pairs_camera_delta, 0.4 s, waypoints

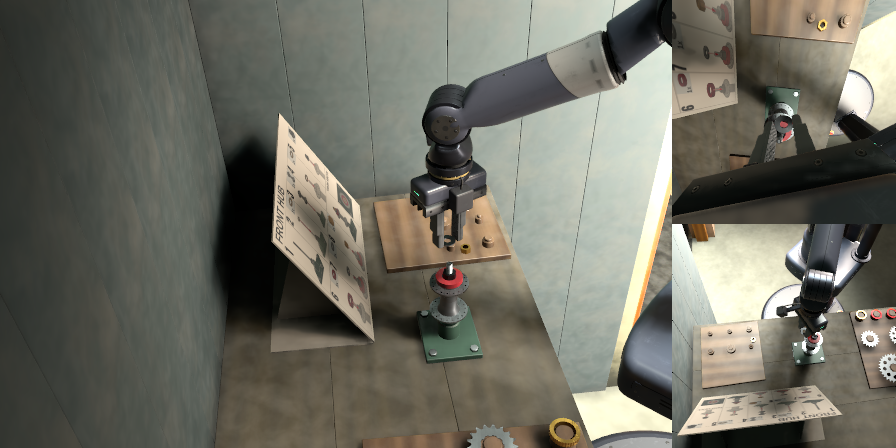R 182 19 1137, 9 78 62, 90 -33 30, 25. Camera 1727, -9 -78 -62

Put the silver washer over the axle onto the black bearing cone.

position x=-1 y=+28 z=-29 rotation rx=-0.7 ry=-2.2 rz=-2.0 grip=-3
